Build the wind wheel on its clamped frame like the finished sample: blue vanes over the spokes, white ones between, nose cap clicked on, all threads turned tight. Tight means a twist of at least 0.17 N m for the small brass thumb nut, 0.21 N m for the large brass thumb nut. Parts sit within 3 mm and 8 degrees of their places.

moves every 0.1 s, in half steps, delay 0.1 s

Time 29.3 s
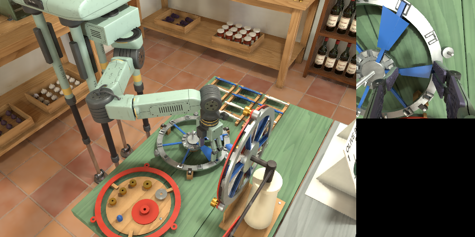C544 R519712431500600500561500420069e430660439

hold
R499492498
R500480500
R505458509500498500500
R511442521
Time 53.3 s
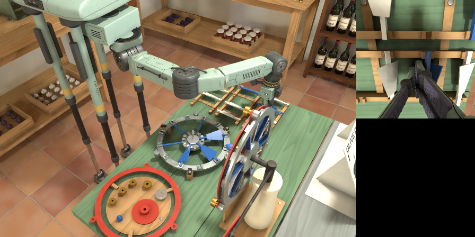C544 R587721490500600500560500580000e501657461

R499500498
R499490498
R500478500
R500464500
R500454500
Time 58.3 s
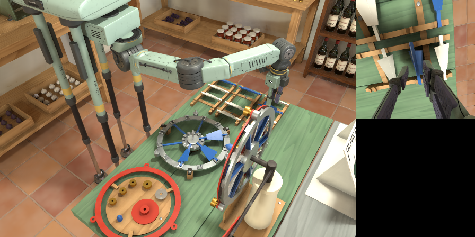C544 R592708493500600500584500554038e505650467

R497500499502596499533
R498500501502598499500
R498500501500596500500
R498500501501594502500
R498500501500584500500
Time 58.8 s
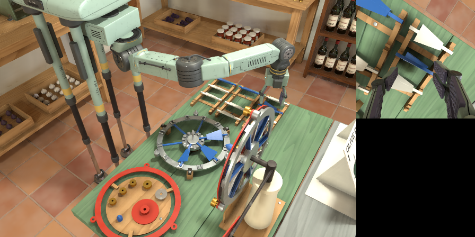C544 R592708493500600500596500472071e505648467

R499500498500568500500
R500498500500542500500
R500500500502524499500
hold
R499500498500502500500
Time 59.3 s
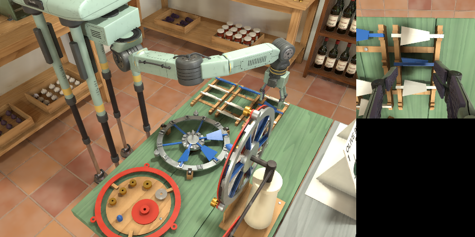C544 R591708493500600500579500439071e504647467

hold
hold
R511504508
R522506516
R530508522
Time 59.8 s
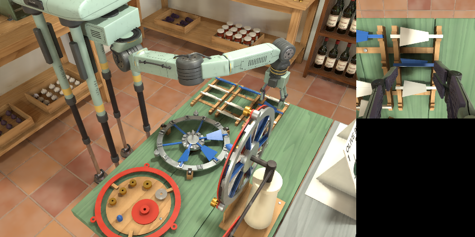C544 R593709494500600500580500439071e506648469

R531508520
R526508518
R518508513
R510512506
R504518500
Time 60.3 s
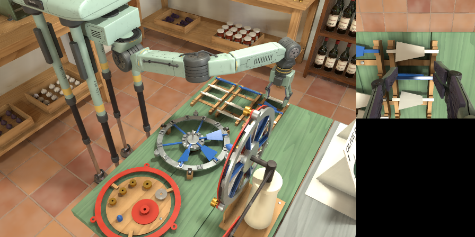C544 R599711498500600500580500440071e512650475

R500522500
R500522500
R500518500
R500514500
R500508500
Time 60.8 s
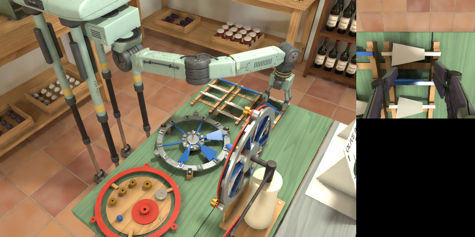C544 R599715498500600500580500439071e512652474

hold
R498496496
R497492495
R495490496
R495490496
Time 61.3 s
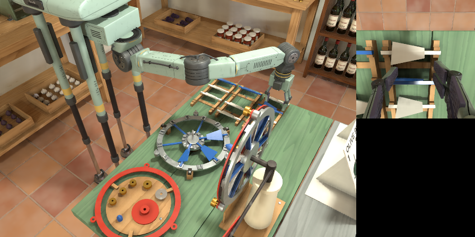C544 R599715497500600500580500439071e511652474

R495492496
R496492493
R494494494
R494494494
R494494492
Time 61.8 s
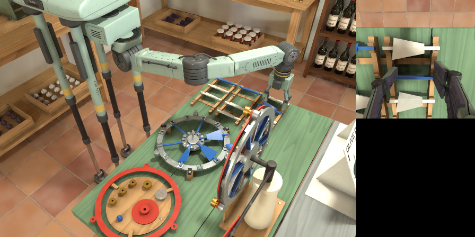C544 R598713496500600500580500440071e510651473

R494496489
R493496490
R492498489
R491500487
R491504487
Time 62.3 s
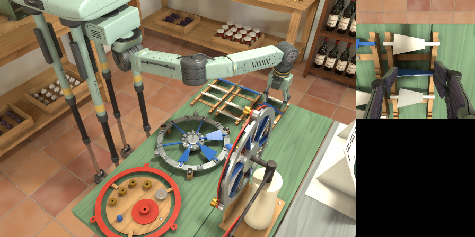C544 R596712494500600501579500439071e508650470

R491506487
R492508486
R495504491
R495504496
R495504496
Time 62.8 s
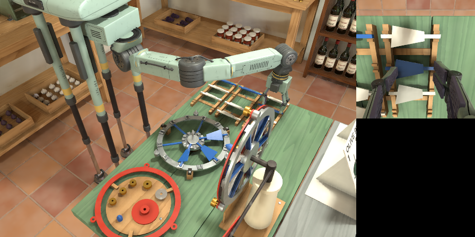C544 R594713491500600500580500439071e506650468

R495504496
hold
R500500500
R503494501
R501488502
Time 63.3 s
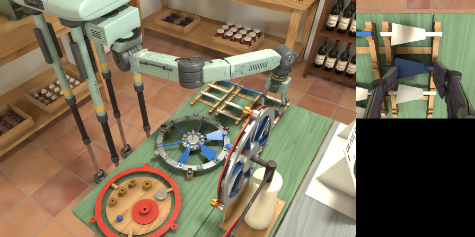C544 R594713491500600500580500439071e506650468

R496482505
R490482507
R489488508
R489494508
R492498506
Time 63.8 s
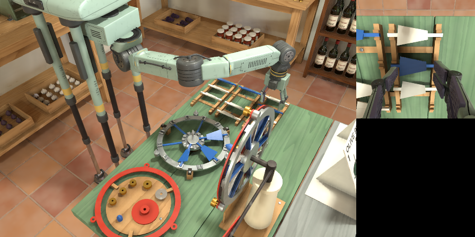C544 R592710492500600500580500439071e505648467

hold
hold
hold
R500504500
R497508499
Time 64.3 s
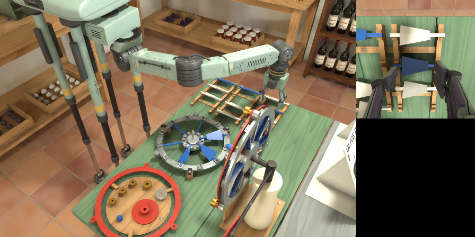C544 R591710493500600500580500439071e504648467

R497518499
R499524498
R500524500
R500518500
R500510500
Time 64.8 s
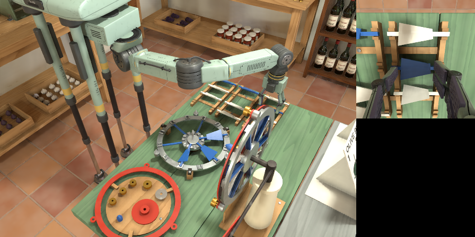C544 R591715493500600500580500439071e504650466

R500506500500500500483
hold
hold
hold
hold
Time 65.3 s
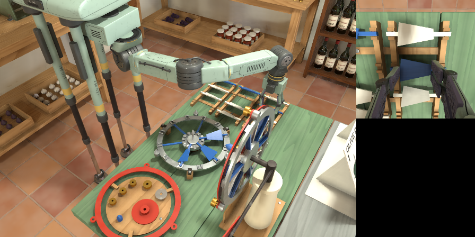C544 R591716493500600500580500439061e505651466

hold
hold
R502496499
R500492500
R500484500
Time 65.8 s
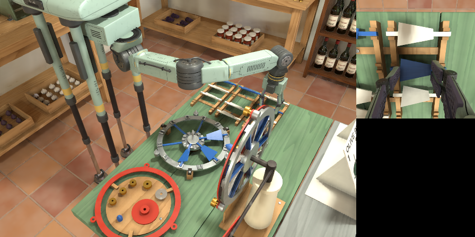C544 R591715492500600500580500440061e505650466

R495474498
R481454490500496500500
R460434480500490500500
R428420468500484500500
R404416456501480502500
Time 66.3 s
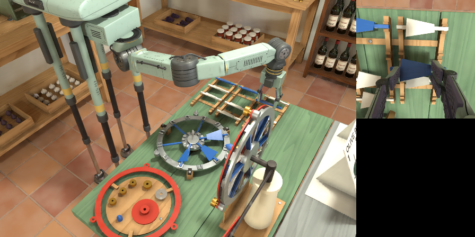C544 R583702489501600500583499445061e497643461

R389426448501478502500e394450445
R383438447501476502500
R383462447499476503500
R385484446500476504500
R382498445500474504500
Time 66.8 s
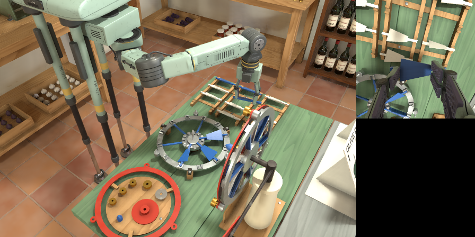C544 R554689476501600499593499463061e468634448

R383500447502474504500
R383500447501476502500
R382502445501476502500
R380502444501476502500
R383500447502476504500
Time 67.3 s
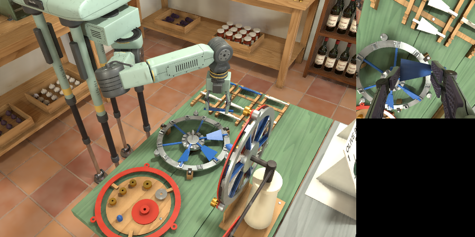C544 R524689462501600500599499484061e436638443

R383500447501474502500
R386502447499474503500
R386504447499476503500
R389508448499478503500e390504540
R406526455501480502500e404500542
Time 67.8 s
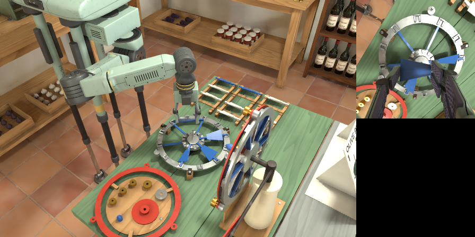C544 R495690448501600500600499506061e405645448

R428544466501484502500
R457562480501490502500
R479566491
R494550497
R498528501
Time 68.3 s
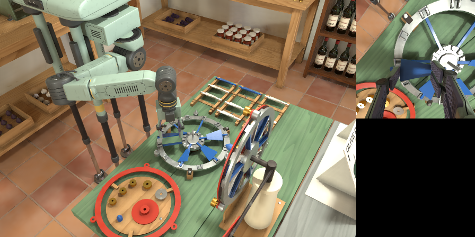C544 R484703444500600500599500514061e395651452

R500510500
hold
hold
hold
R501510502
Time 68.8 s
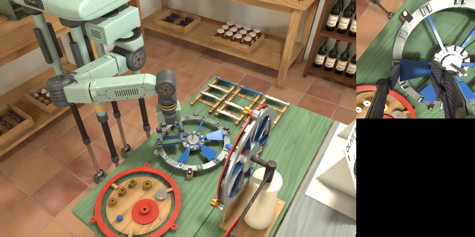C544 R484704444500600500599500514061e395652452

R501520502499498498500
R500524500
R500522500
R500520500
R500516500
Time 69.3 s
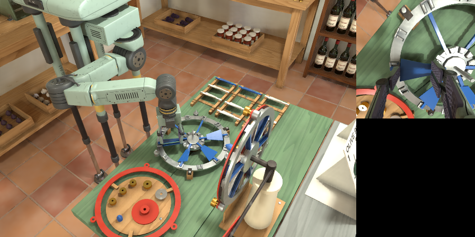C544 R484710444500600500599500514061e394655452

R500510500
R500510500
R500506500
R500502500500500500510
R500502500500500500508
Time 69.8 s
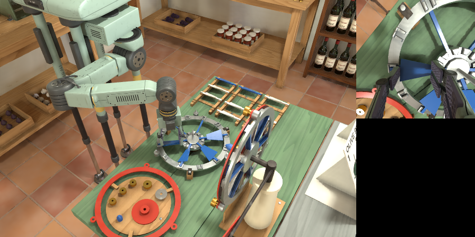C544 R484711444500600500599500514061e394656452

hold
hold
hold
hold
R500488500
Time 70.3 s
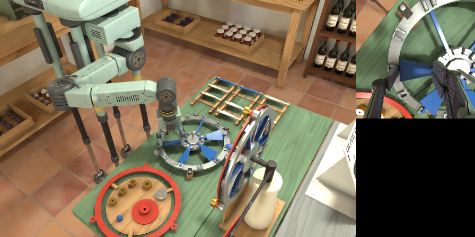C544 R484712444500600500599500514069e394656452

R501474502
R510450510500504500500
R526428523500506500500
R551416545500512500500
R574420567500518500500
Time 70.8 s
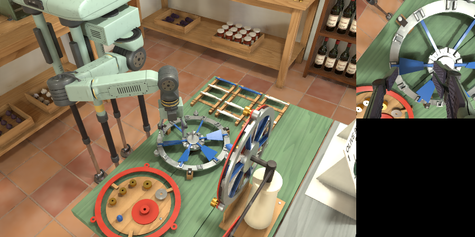C544 R489698448501600500600499510069e399648450

R593438584501522502503
R598462591503524501500
R602484593502526499500
R601496591501526497500e624480482
R602500593500526500500e633490486
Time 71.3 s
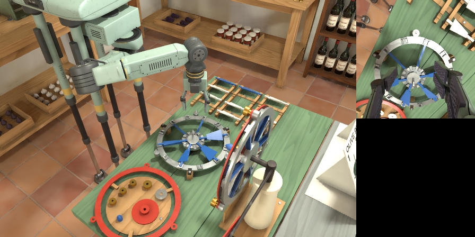C544 R511689468500600499600500491072e421635446

R603500595502526499500e638504492
R602502593501526497500e641506504
R601502591501524497500e634498517
R600500590501524497500e633508524
R600500590501524497500e632514534
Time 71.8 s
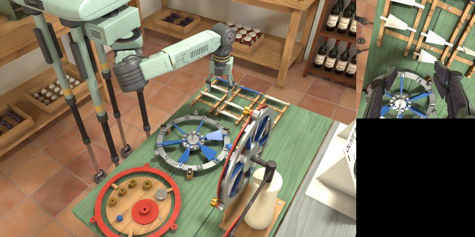C544 R537688492499600500595501469072e457634446

R601506591501526497500e626508546
R603516590499526498500
R600536590499524498500
R596560587501522497500
R584574573501520497500
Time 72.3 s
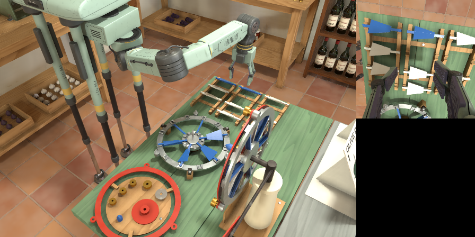C544 R565695518499600500585501447072e494637462

R568578559501518497500
R540558533501510497500
R519536515501504497500
R507516501
hold
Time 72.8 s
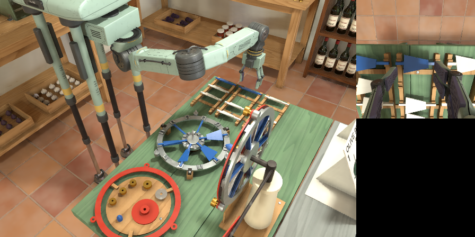C544 R575707526499600500580500440072e505643470

hold
hold
R499512498
R499522498
R499530498
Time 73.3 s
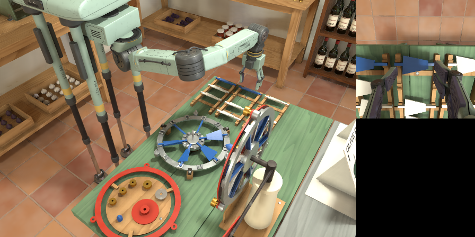C544 R575710526500600500580500440072e505644469

R500530500
R500524500
R500518500
R500510500
R500506500500502500482
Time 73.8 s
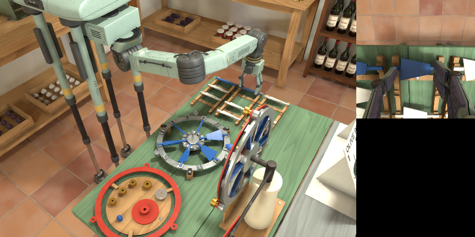C544 R575715526500600500580500440072e506646469

hold
R500502500
hold
hold
hold
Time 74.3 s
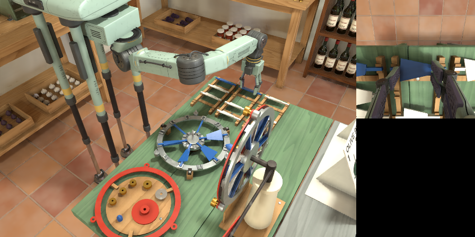C544 R575716526500600500579500439061e506647469

R502500499500500500492
R500496500
R500492500
R499484498
R495474496
